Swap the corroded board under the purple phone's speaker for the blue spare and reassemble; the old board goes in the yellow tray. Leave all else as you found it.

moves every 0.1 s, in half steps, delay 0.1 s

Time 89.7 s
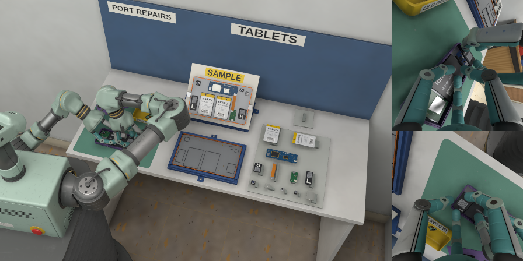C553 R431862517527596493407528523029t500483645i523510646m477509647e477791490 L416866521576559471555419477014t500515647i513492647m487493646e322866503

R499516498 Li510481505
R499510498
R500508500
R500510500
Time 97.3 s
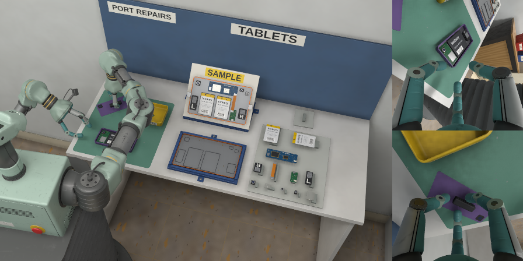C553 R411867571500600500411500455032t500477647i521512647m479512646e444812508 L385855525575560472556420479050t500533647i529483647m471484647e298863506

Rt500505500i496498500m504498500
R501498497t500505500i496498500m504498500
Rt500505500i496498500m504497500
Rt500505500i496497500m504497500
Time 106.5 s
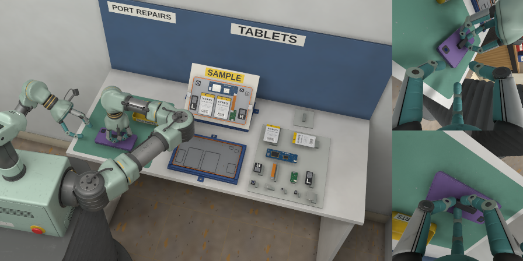C553 R419864520499600502404498527012t500488645i513507645m486508645e482802486 L385855525575560472556420479052t500533647i529483647m470483647e298863506

hold
hold
R499500498t500510495i485493492m515492492
R499502498
R499504498i484493491m516491491
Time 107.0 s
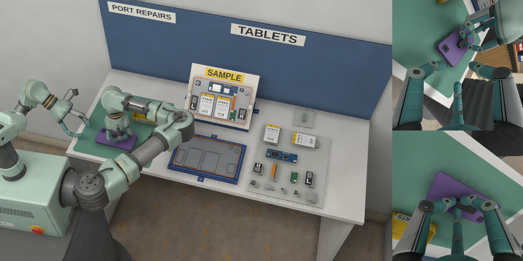C553 R419864520499600502404498527012t500488645i513507645m486508646e482802486 L385855525575560472556420479051t500533647i529483647m471483647e298863506

R499504498t500507497i488494494m512493494
Rt500502499i496498498m504498498
Rt500499500i501500500m499501500
Rt500498500i502501500m498501500
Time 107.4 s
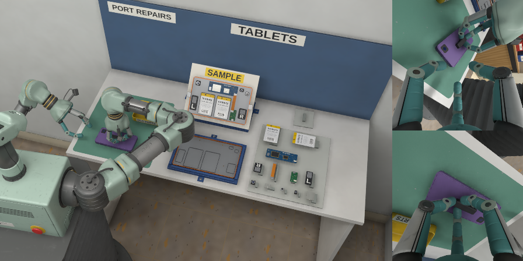C553 R419865520499600502404498527014t500487645i513507646m485508646e482803486 L385855525575560472556420479051t500533647i529483647m471483647e298863506

Rt500497500i503502500m497502500
Rt500496500i503502500m497502500
Rt500486500i510507500m490507500
Rt500487501i509506501m492505501
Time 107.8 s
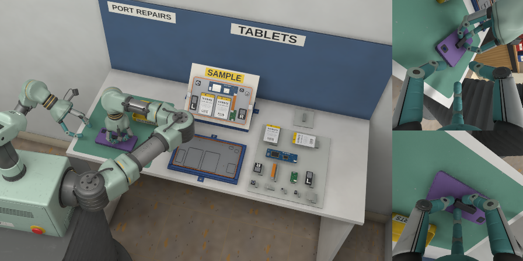C553 R419865520499600502404498527026t500481646i518510646m480511646e482803486 L385855525575560472556420479051t500533647i529483647m471483647e298863506

Rt500490501i508505501
hold
Rt500498500m499501500
Rt500498500m499501500
hold
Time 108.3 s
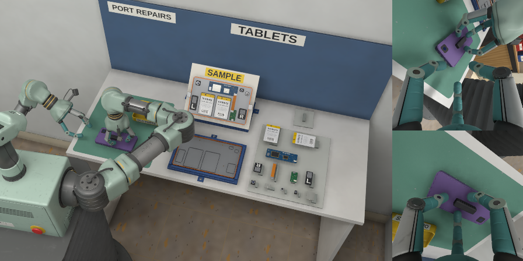C553 R419865520499600502404498527044t500470646i526515647m474515647e482803486 L385855525575560472556420479051t500533647i529483647m471483647e298863506

hold
L496496498t500504500i504498500m497498500
L493492497t500510500i508495500m492495500
L490488495t500509500
L487484494
R499496498i501500500 L486482492
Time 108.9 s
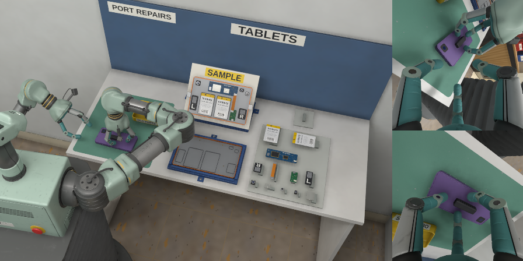C553 R419865520499600502404498527044t500470646i526515647m474515647e482803486 L384854524575560472556420479068t500542647i536479647m464479647e298862506

R499492498 L484482493
R499484498 L484482493
R499474498 L484482493
R498464497499500498500t500496500i504502500m496502500 L484482493
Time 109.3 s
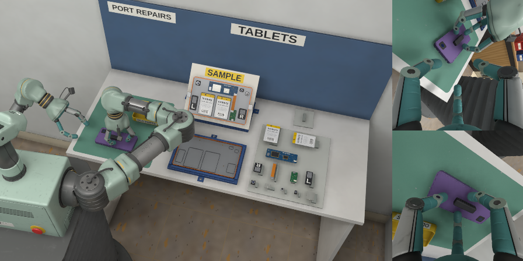C553 R419863520499600502404498527044t500470646i526515647m474515647e482802486 L382852524575560472556420479069t500543647i537479647m463479647e296861506

R501450490499500494500t500487500i511506500m489506500 L484482493
R503438482497500490500t500488500i510506500 L486484492
R504430476496500486500 L489488493
R506426475495500484500
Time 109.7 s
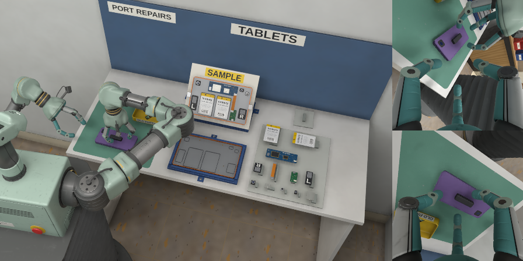C553 R420855518503600501404503527067t500458646i536521647m464520647e481793487 L380849523575560472556420479069t500543647i537479647m463479647e294861507

R506426475495500484500
R505428478495500484500
R503448482
hold
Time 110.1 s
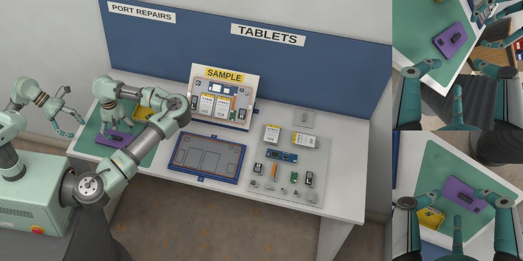C553 R421844515511599498404511527069t500457646i537521647m463521647e478781487 L379849522575560472556420479069t500543647i537479647m463479647e294861507

hold
hold
hold
hold
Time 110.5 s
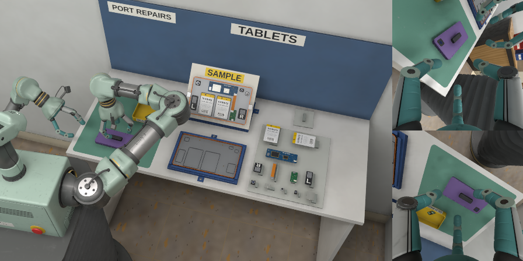C553 R421843514512599498404512527069t500457646i537521647m463521647e478780487 L379849523575560472556420479069t500543647i537479647m463479647e294861507

hold
hold
hold
hold
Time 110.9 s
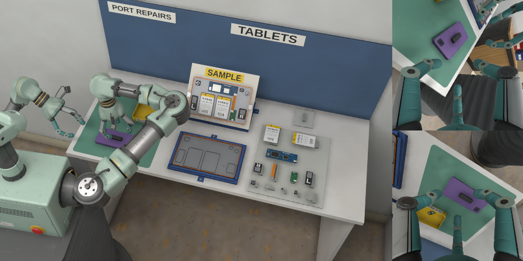C553 R421843514512599498404512527069t500457646i537521647m463521647e478780487 L379849523575560472556420479069t500543647i537479647m463479647e294861507

hold
hold
hold
hold
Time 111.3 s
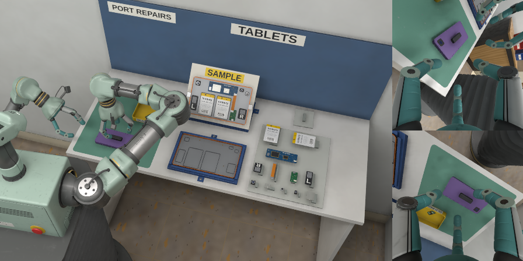C553 R421843514512599498404512527069t500457646i537521647m463521647e478780487 L379849523575560472556420479069t500543647i537479647m463479647e294861507

done
